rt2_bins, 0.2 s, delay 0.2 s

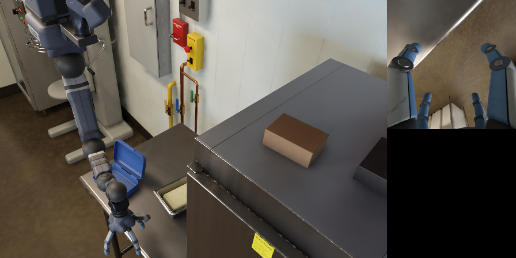R 431 -82 167, 10 -5 -99, 13 -99 6, 148, tips 0 -82 147, 82 0 147, 0 82 147, -82 0 147. Base. Camera 1135 -324 1332, -59 48 -65, 62 79 2

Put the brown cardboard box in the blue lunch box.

0 137 140 164 127 106 136 31 128 133 129 119 128 129 128 119 129 137 128 129 128 128 128
